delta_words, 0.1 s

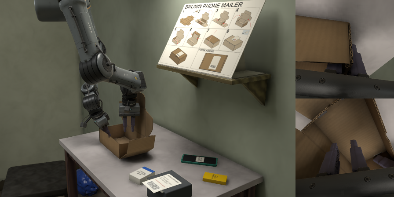R -90 507 1364, -3 100 8, -99 -2 -15, 25. L -211 582 1477, 30 91 28, -51 -9 85, 16. Base. Camera 616, 0 25 97, 100 0 0

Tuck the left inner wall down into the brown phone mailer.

R left 17 up 7 away 50 tipaway 3 cw 17 tipleft 2 close 25 L down 1 tipaway 1 close 2 B500500500
